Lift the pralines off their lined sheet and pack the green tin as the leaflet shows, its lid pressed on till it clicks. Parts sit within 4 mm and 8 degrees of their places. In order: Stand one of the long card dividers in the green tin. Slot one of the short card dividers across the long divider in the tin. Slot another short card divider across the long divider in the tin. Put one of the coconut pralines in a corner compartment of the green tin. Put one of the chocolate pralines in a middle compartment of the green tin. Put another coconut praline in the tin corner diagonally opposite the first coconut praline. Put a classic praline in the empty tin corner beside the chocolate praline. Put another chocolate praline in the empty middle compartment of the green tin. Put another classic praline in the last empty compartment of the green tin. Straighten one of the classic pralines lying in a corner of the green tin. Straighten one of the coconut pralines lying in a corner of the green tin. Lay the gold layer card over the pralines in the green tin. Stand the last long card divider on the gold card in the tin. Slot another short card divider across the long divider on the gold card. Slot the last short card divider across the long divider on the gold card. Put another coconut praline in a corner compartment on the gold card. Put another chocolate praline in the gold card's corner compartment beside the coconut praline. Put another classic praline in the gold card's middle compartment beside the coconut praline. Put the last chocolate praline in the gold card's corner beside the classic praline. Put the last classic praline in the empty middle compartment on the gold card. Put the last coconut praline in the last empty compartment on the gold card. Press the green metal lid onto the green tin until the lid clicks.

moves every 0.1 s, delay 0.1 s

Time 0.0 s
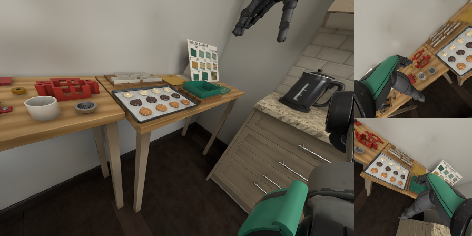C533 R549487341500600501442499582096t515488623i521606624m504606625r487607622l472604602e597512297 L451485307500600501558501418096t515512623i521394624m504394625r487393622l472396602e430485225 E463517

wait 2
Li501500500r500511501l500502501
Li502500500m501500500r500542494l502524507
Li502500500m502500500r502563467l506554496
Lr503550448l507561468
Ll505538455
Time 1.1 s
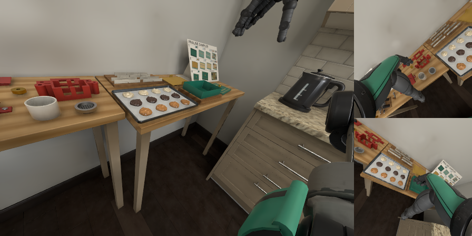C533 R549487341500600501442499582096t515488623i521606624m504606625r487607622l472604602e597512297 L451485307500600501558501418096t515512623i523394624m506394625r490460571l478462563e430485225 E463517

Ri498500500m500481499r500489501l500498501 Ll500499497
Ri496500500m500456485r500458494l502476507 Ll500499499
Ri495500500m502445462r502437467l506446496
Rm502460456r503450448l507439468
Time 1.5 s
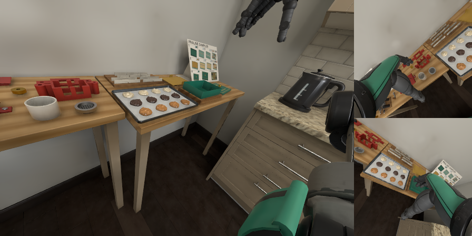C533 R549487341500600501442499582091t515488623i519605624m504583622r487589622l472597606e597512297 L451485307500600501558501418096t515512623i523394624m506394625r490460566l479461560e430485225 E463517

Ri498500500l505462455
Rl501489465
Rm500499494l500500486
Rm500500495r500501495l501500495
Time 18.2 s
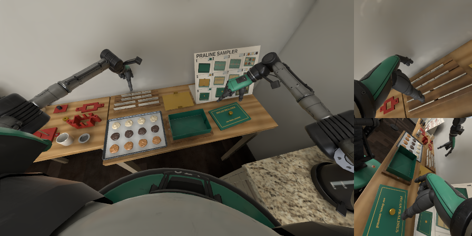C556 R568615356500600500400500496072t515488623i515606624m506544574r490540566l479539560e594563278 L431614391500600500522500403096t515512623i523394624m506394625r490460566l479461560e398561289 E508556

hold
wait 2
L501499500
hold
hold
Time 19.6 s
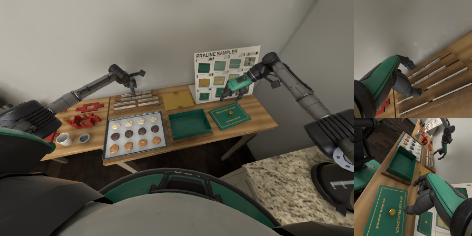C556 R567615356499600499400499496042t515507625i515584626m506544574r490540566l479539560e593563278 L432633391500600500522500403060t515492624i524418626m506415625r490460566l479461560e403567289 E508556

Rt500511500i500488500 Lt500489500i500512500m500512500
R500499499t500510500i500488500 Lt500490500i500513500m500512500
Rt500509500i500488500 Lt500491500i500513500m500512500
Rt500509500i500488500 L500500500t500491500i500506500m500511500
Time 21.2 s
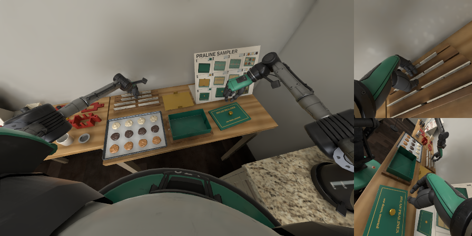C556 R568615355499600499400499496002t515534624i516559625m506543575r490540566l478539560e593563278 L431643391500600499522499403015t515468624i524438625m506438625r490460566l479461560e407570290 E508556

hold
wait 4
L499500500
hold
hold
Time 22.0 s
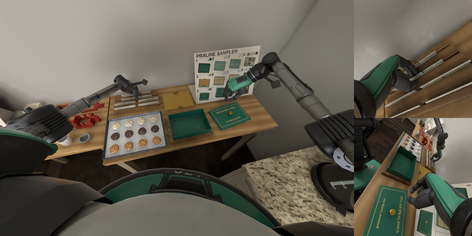C556 R568615355499600499400499496002t515534624i516559625m506543574r490540566l478539560e593563278 L431644391500600500522500403015t515468624i524438625m506438625r490460566l479461560e408571290 E508556

hold
Lt500494500i500505500m500505500
hold
Li500505500m500505500
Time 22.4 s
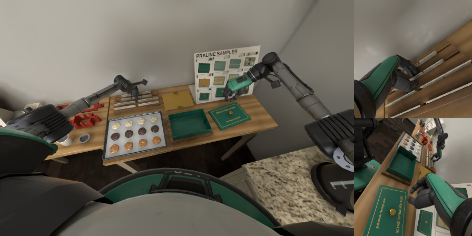C556 R568615355499600499400499496002t515534624i516559625m506543574r490540566l478539560e593563278 L431644391500600500522500403013t515467624i524439625m506439626r490460566l479461560e408571290 E508556

Lt500495500i500505500m500505500
Lt500496500i500505500m500505500
Lt500495500i500506500m500506500
L500493500t500497499i499502499m500501499
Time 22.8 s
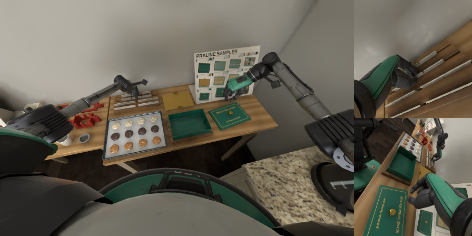C556 R568615355499600499400499496002t515534624i516559625m506543574r490540566l478539560e593563278 L431644391500600500522500403001t515461625i524446626m506446626r490460566l479461560e408571290 E508556

L500483500t501492497i499502498m500502498r500500498l500500498
L506472497t501487495i498504498m500504497r500500497l501500497
L516465490i499505498m500505497e485489497
L526467483i499507498m499507497r500500497l501499497e486490496
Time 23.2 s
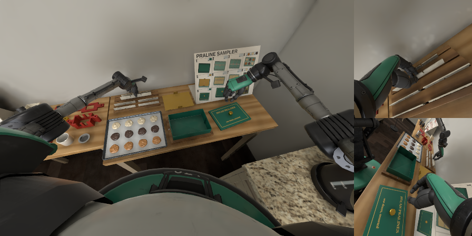C556 R568615355499600499400499496002t515534624i516559625m506543574r490540566l478539560e593563278 L433635390500600500522500403000t515459624i524445626m507446626r490460564l479461557e403568289 E508556

L535474477500501500500r500500497
L541484474l500500498
L544493472m500506497r500500497l500500498
L545499472499500499500
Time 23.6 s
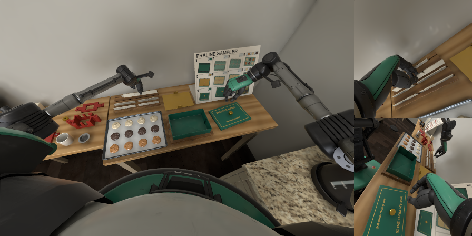C556 R568614355499600499400499496002t515534624i516559625m506543574r490540566l478539560e593562278 L448625380500600501522501402000t515460624i524447626m506446625r491460561l479460555e401568288 E508556

L545500471r500500497l500499498
L544500471
L545500472e515509504
L545500472500500499500r499499499l500499499e517509505
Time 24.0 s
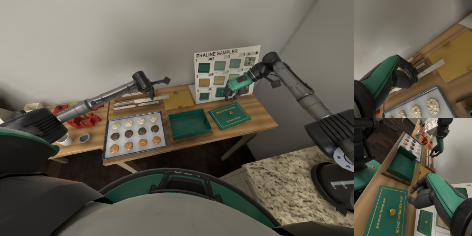C556 R568615355499600499400499496002t515534624i516559625m506543574r490540566l478539560e593562278 L468625368501600500522500402000t515460624i524447626m507446625r491460558l479459552e407573288 E508556

L544500472e520511504
L544501471e523512504
L544500472r500499499l500499499
L544500472
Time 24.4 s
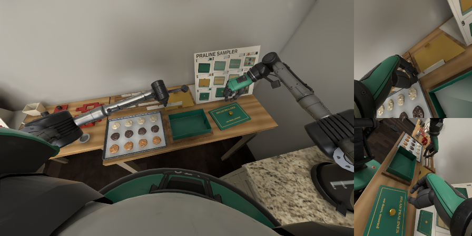C556 R568615355499600499400499496002t515534624i516559625m506543574r490540566l478539560e593563278 L487626355502600501522500402000t515460624i524447626m507446625r490459557l478458552e417578290 E508556

L544499471
L543499472t502489496r500498499
L542500474500500499500e531508503
L536500477
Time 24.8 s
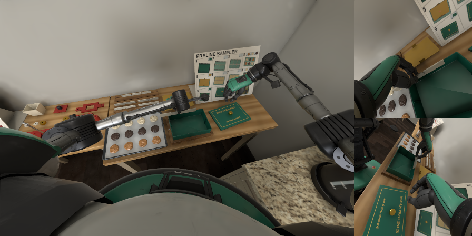C556 R568615355499600499400499496002t515534624i516559625m506543574r490540566l478539560e593563278 L504626344501600501522500402000t515460624i524447626m507446625r490458556l478458551e427582291 E508556

L526499483
L516500490
L507500495
hold
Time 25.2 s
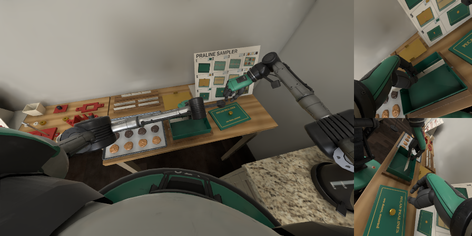C556 R567615355499600499400499496002t515534624i516559625m506543574r490540566l478539560e593563278 L516626337502600501522500402000t515460624i524447626m507446625r490457556l478458551e437584291 E508556

hold
hold
hold
L501503498505500499500
L501505497509500498500
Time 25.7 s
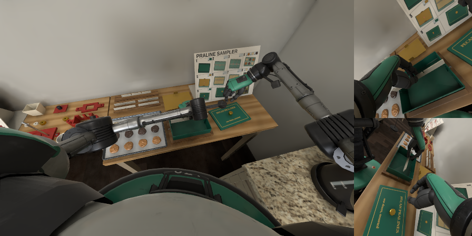C556 R568615355499600499400499496002t515534624i516559625m506543574r490540566l478539560e593563278 L516626337502600502522501402000t515460624i524447626m507446625r490457556l478458551e436584290 E508556

L501505497507500498500
L500505499503499499500
L500505500
L500505500
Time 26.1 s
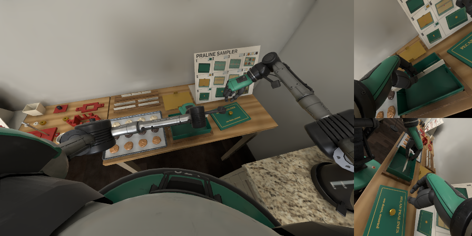C556 R568615356499600499400499496002t515534624i516559625m506543574r490540566l478539560e593563278 L517628336505599510523509403000t515460624i524447626m507446625r490457556l478458551e436586289 E508556

L498505499
L496504498
L497504499500500502500
L500505500499500504500
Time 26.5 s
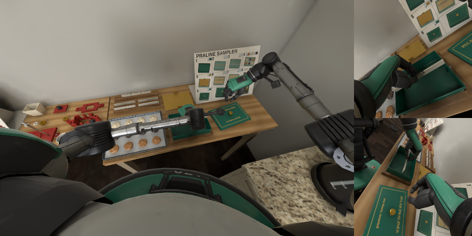C556 R568615355499600499400499496002t515534624i516559625m506543574r490540566l478539560e593563278 L516630336504599510523509403000t515460624i524447626m507446625r490457556l478458551e435586288 E508556

L502507500499500504500
L502508501
L501510500500500501500
L500512499e502500500
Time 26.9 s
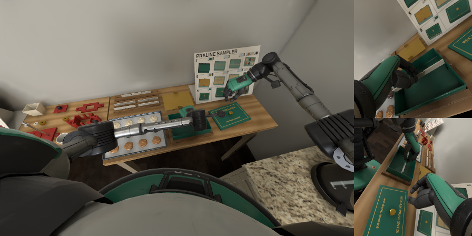C556 R567615355499600499400499496002t515534624i516559625m506543574r490540566l478539560e593563278 L516633336500600509522509403000t516460624i524447626m507446625r490457556l478458551e437586288 E508556

L500511499
L500510500
L500511500
L500513500
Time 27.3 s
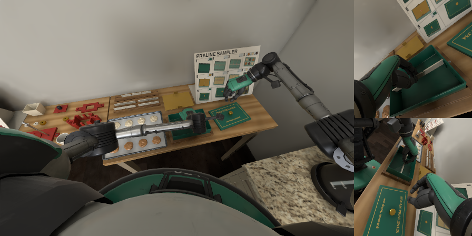C556 R568615355499600499400499496002t515534624i516559625m506543574r490540566l478539560e593563278 L516639336499600509522509403000t516460624i524447626m507446625r490457556l478458551e438587288 E508556

L500513500
L500510500
L500505500
hold
